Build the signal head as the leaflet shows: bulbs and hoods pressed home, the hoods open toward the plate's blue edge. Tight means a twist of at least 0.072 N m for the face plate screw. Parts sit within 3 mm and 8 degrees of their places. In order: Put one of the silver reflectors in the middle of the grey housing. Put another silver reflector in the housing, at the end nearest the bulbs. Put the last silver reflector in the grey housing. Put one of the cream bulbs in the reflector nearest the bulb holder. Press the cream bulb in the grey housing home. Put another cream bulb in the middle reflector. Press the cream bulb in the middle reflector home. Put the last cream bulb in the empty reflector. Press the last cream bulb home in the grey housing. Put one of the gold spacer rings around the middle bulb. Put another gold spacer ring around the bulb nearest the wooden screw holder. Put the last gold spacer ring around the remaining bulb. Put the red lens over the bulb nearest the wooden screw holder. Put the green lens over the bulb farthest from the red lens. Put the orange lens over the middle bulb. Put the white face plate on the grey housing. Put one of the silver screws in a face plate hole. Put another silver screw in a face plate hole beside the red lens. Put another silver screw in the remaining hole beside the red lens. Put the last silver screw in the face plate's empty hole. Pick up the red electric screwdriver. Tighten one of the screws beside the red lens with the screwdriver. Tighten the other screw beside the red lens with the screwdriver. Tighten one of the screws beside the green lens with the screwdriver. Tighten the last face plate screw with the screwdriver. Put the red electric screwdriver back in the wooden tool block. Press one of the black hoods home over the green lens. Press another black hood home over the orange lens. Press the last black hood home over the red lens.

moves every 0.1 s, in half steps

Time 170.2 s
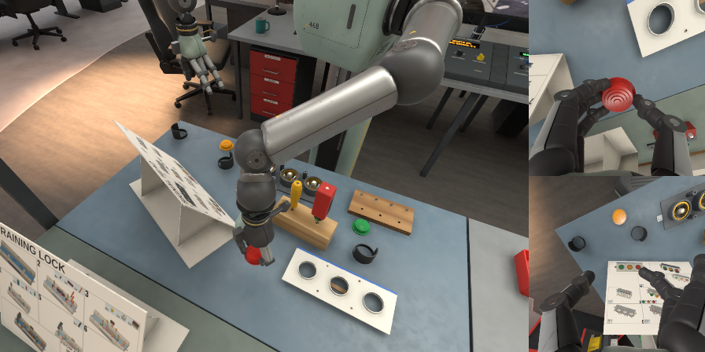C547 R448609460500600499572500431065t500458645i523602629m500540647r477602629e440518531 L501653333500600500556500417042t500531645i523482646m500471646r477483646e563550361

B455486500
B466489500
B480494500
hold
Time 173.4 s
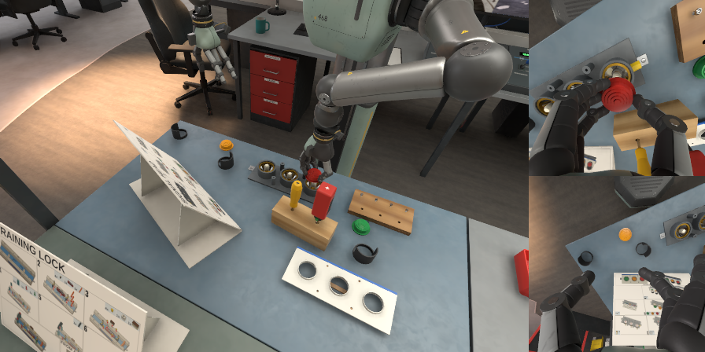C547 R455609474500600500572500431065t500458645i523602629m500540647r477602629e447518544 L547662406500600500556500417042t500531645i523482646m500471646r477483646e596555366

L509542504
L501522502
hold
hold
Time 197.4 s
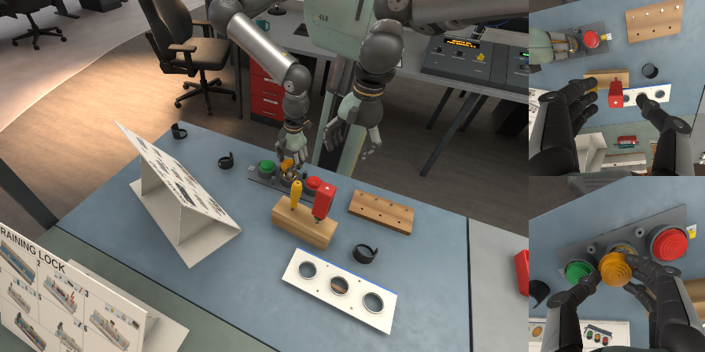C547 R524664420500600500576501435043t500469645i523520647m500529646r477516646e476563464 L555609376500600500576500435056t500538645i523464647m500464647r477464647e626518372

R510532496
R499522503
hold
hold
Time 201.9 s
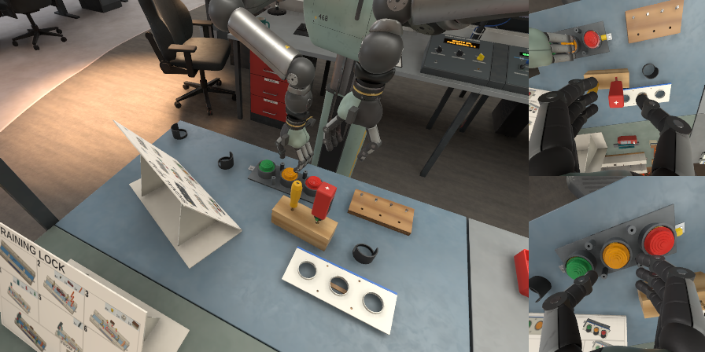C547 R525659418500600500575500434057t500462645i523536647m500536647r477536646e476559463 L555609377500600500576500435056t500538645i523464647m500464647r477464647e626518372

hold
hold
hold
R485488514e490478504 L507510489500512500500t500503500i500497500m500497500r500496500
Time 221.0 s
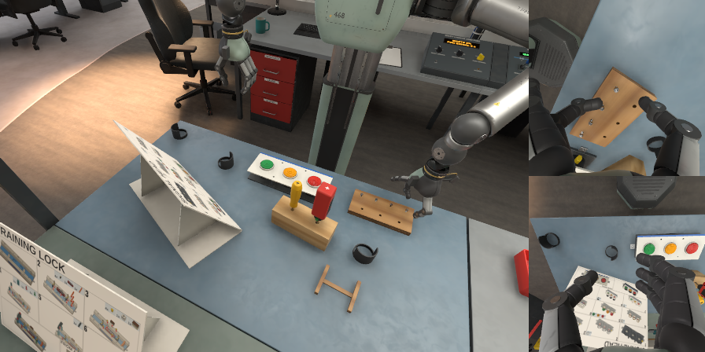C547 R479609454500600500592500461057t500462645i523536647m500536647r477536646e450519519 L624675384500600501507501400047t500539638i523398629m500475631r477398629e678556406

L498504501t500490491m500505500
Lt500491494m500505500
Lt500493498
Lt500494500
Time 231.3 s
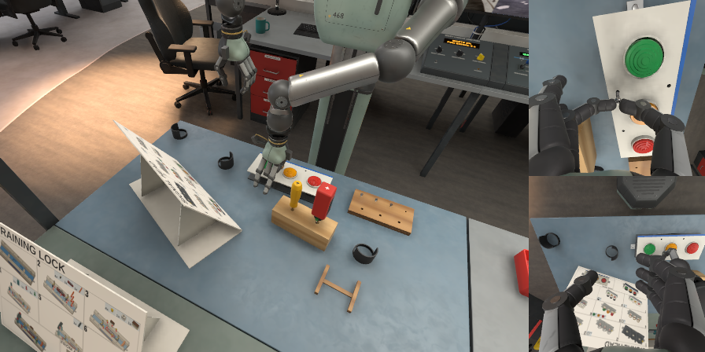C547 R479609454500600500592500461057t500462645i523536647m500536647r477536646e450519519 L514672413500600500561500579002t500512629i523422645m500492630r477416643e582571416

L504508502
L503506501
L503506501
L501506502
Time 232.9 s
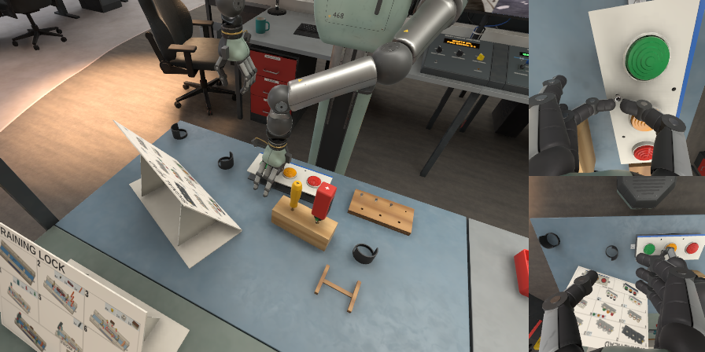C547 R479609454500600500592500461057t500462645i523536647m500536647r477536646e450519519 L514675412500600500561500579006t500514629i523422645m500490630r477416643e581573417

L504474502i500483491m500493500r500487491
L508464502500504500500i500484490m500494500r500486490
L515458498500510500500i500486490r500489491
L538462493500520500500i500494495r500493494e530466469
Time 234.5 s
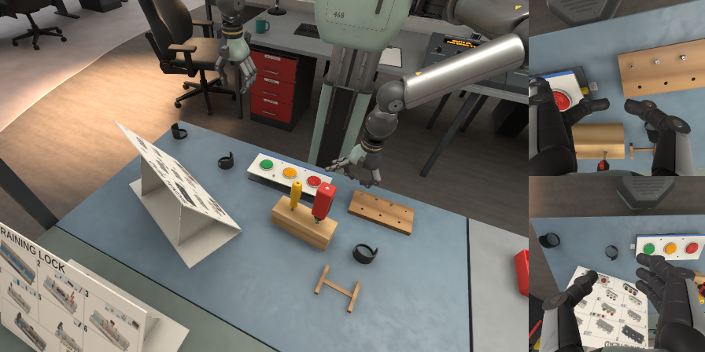C547 R479609454500600500592500461057t500462645i523536647m500536647r477536646e450518519 L583663396499600500571501429019t500519629i523403634m500483630r477403634e644548395

L614506475499580498500r500496496e607514520
L610512475499572498500e600516524
Re501498494 L599518477497562499500e588518530
L577530484500548500500e561528525
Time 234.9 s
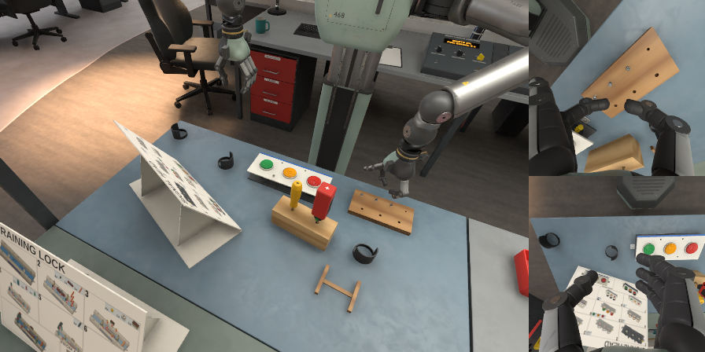C547 R479609454500600500592500461057t500462645i523536647m500536647r477536646e450518519 L607666391499600500524500403019t500519629i523402633m500483630r477403634e667551400

L552540488500536500500
L525540494499520498500r500496497
L507536500
L498518501
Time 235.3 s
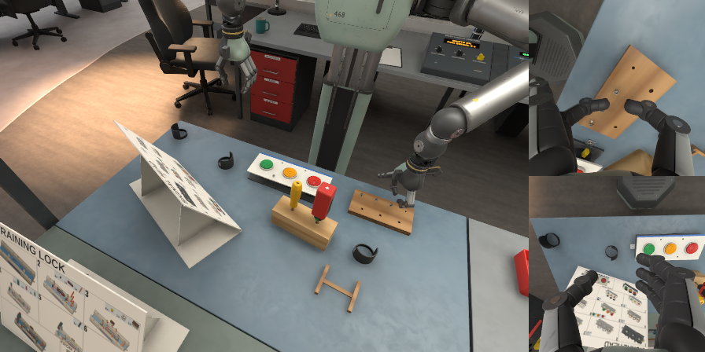C547 R479609454500600500592500461057t500462645i523536647m500536647r477536646e450518519 L614674389500600500507500400019t500519629i523402633m500483630r477402633e671556402

Lr500496496
hold
L501498502r500496497
hold
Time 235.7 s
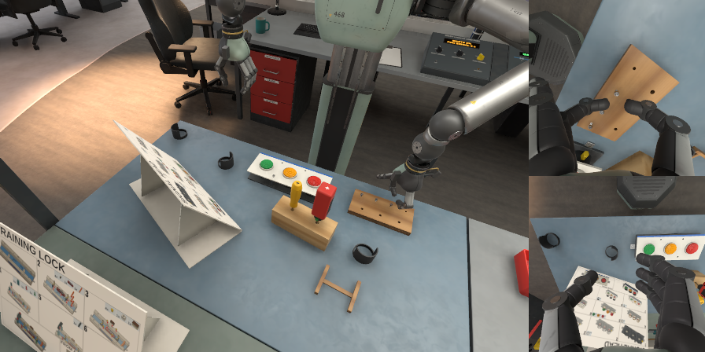C547 R479609454500600500592500461057t500462645i523536647m500536647r477536646e450518519 L614675389500600500507500400019t500519629i523402633m500483630r477401632e671557402

hold
L497498502r500499499
hold
hold
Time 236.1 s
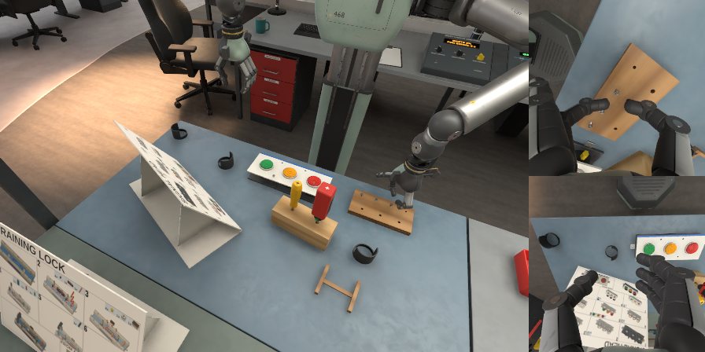C547 R479609454500600500592500461057t500462645i523536647m500536647r477536646e450518519 L613675389500600500507500400019t500519629i523402633m500483630r477397629e670557402

L499500503
hold
hold
hold
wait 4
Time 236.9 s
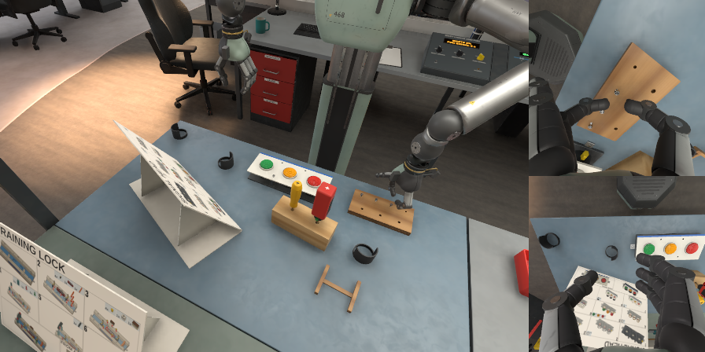C547 R479609454500600500592500461057t500462645i523536647m500536647r477536646e450518519 L613675389500600500507500400019t500519629i523402633m500483630r477398629e670557402

L500512500
L498526501
L499532503
L499530503
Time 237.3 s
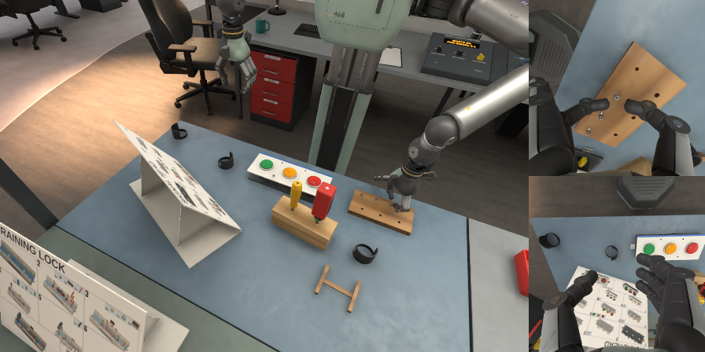C547 R479609454500600500592500461057t500462645i523536647m500536647r477536646e450518519 L613679389500600500507500400019t500519629i523402633m500483630r477398629e668560401

L499518503
hold
hold
hold
hold
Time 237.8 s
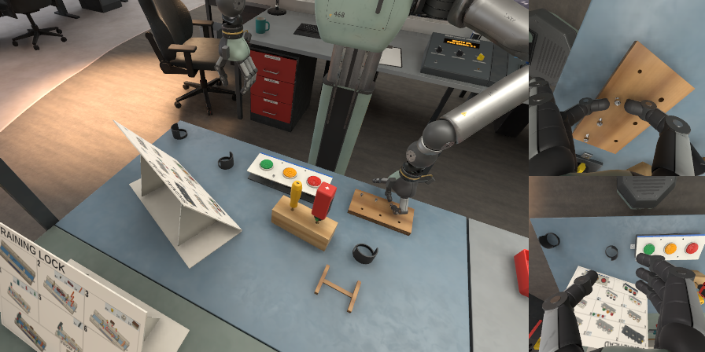C547 R479609454500600500592500461057t500462645i523536647m500536647r477536646e450518519 L613683389500600500507500400019t500519629i523402633m500483630r477398629e667561401

Lt500498500m500502500
Lt500495500m500505500
hold
Lt500496500m500505500
Lt500496500m500505500
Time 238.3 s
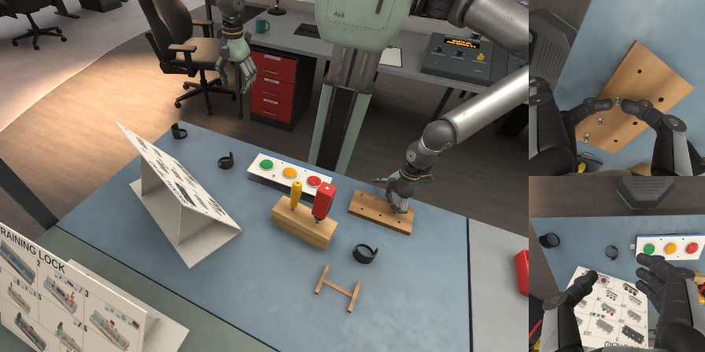C547 R479609454500600500592500461057t500462645i523536647m500536647r477536646e450518519 L613683389500600500507500400009t500515629i523402633m500488631r477398629e667561401

Lm500505500
Lt500496499m500505500
Lt500501499m500501500
Lt500499498i500496497m500503498r500501501
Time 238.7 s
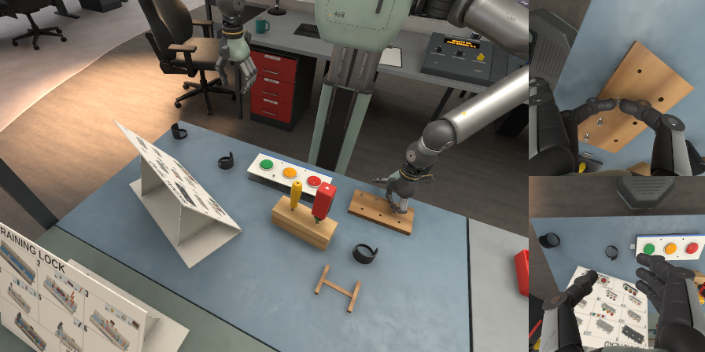C547 R479609454500600500592500461057t500462645i523536647m500536647r477536646e450518519 L613682389500600500507500400005t500513629i523402633m500491631r477398629e667561401

Lt500498498i500499499m500505497r500505505
Li500502501m500504497r500506505
Lt500497499i500505504m500504498r500506505
Li500506505m500505498r500505504
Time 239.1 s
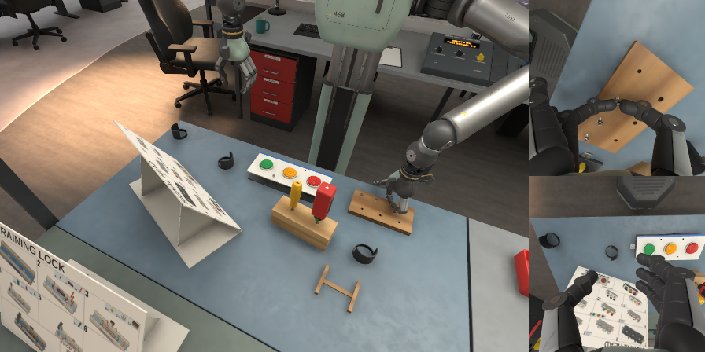C547 R479609454500600500592500461057t500462645i523536647m500536647r477536646e450518519 L613682389500600500507500400003t500513628i523403634m500492630r477405636e668561401

Li500507505r500503502
Lt500497499i500507505m500505497r500503502
L501496502i500504503
L501480502501500502500i500505503m500506497r500501500
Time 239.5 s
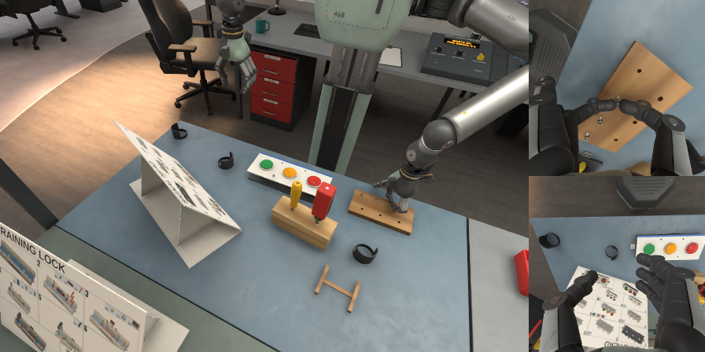C547 R479609454500600500592500461057t500462645i523536647m500536647r477536646e450518519 L613682389500600500507500400003t500513629i523410639m500492630r477412641e668561401

L497462502
L477454505503504501500t500496498i500502501
L453454511504506500500i500502501r500497498e460480482
L420458515504508500500i500503502e431480473
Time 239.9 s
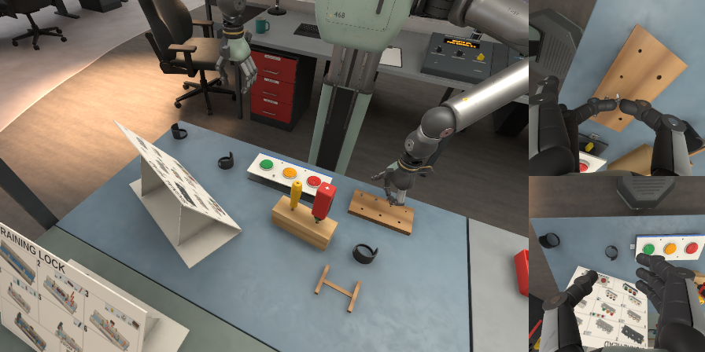C547 R479609454500600500592500461057t500462645i523536647m500536647r477536646e450518519 L606672391499600503504503400003t500513629i523414642m500492630r477415643e666557400

L397462520504510500500
L384464522506514498500
L379468522507514500500
L377472526507514500500i500499499
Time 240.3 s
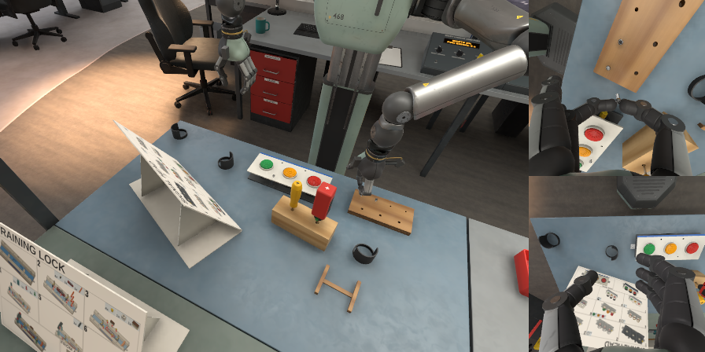C547 R479609454500600500592500461057t500462645i523536647m500536647r477536646e450519519 L583666394500600506495506400003t500513629i523417643m500492630r477414642e645555395

L377474526507516500500
L378478525506516498500e377496507
L380480524504514500500i500502501e374492514
L382486523503514501500
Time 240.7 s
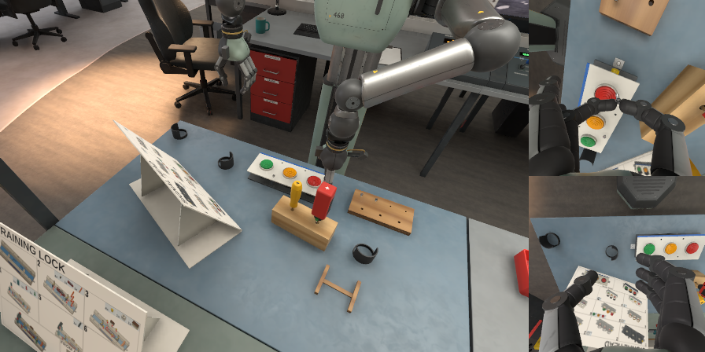C547 R479609454500600500592500461057t500462645i523536647m500536647r477536646e450519519 L552660400502599511483511402002t500513629i523417643m500492630r477414642e618553396

L389498523503512501500
L415514519501508502500
L441524511499506503500
L473534505
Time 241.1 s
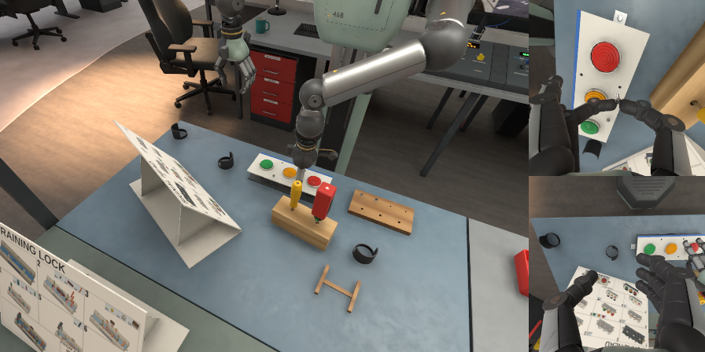C547 R478609454500600500592500461057t500462645i523536647m500536647r477536646e450518519 L535663403503599512477512404002t500513629i523418644m500492630r477414642e598557403

L495536503
L504522500500500500500
hold
L503500501
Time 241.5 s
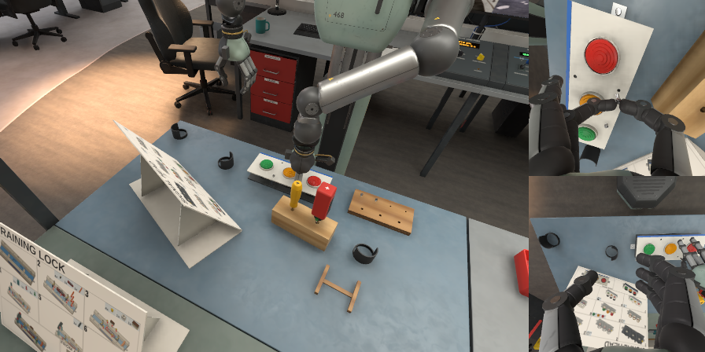C547 R479609454500600500592500461057t500462645i523536647m500536647r477536646e450518519 L534669403503599512476513404002t500513629i523418644m500492630r477414642e596560405

hold
L503498501
hold
L504496500
L506496501
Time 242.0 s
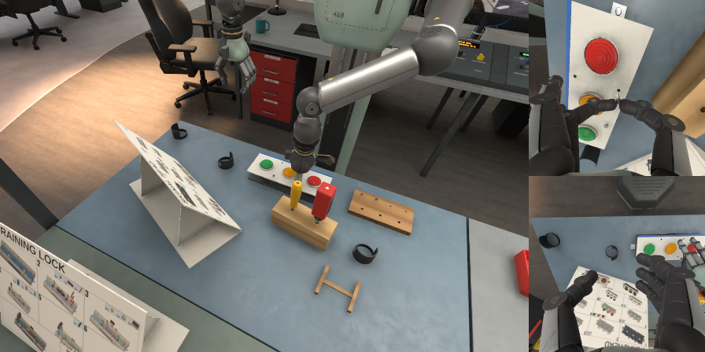C547 R479609454500600500592500461057t500462645i523536647m500536647r477536646e450518519 L534669403503599512476512404002t500513629i523418644m500492630r477414642e596560404

hold
hold
L503498501
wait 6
L501512502
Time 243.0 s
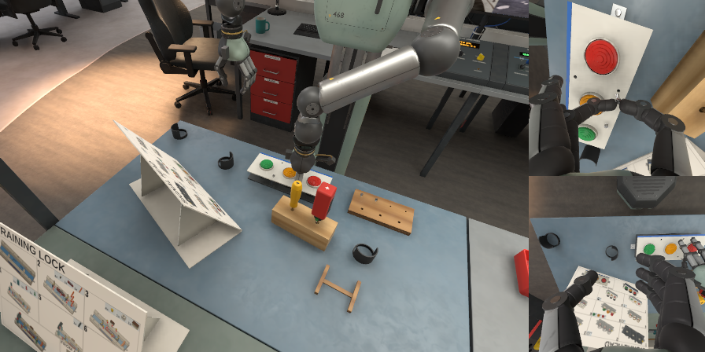C547 R479609454500600500592500461057t500462645i523536647m500536647r477536646e450518519 L534668403503599512476512404002t500513629i523418644m500492630r477414642e597560404

L499522503
L500518504
L504510502
L504506500
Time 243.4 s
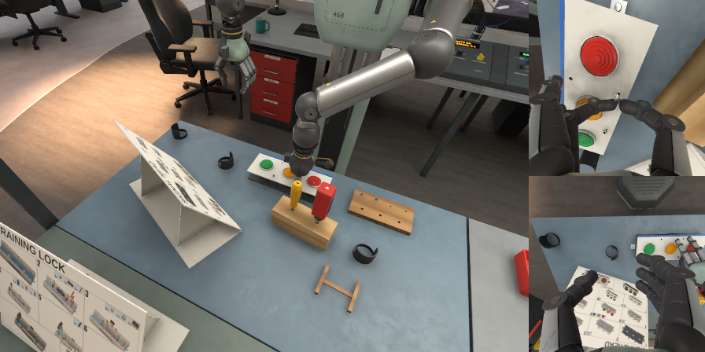C547 R478609454500600500592500461057t500462645i523536647m500536647r477536646e450518519 L534673404503599512476512404002t500513629i523418644m500492630r477414642e595563405

L503506501
L503506501
L504508502
L503506505
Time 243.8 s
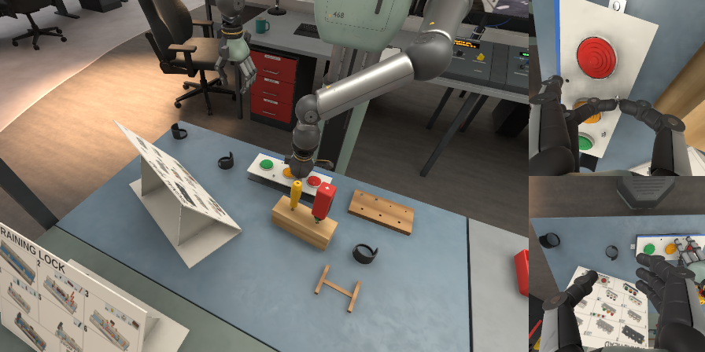C547 R479609454500600500592500461057t500462645i523536647m500536647r477536646e450518519 L534674403503599512477512404002t500513629i523418644m500492630r477414642e595564406

L504506507
hold
hold
Li500501500m500507496
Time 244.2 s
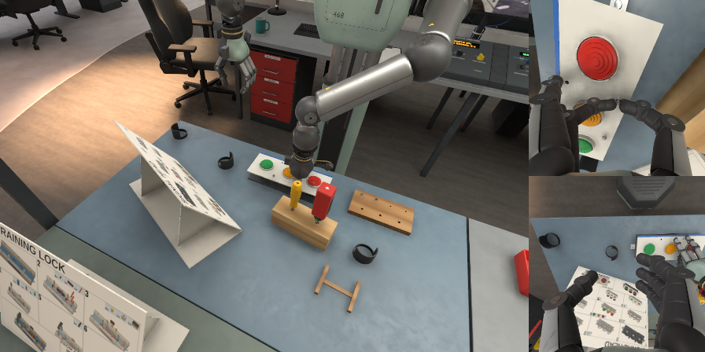C547 R479609454500600500592500461057t500462645i523536647m500536647r477536646e450518519 L534675404503599512476512404003t500512629i523418644m500492631r477414642e595565406

hold
hold
Lt500496499i500503501
hold
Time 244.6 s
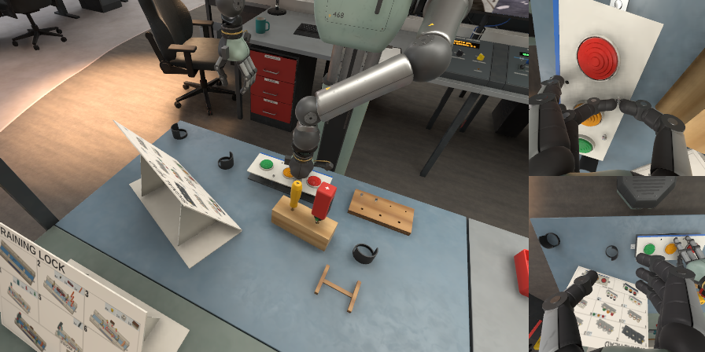C547 R479609454500600500592500461057t500462645i523536647m500536647r477536646e450518519 L534675404503599512476512404002t500512629i523420644m500492631r477414642e595565406

hold
hold
L504500502t500498499m500503498r500498499
L504502502t500500499i500499500m500501500r500499500
Lt500501500m500499500
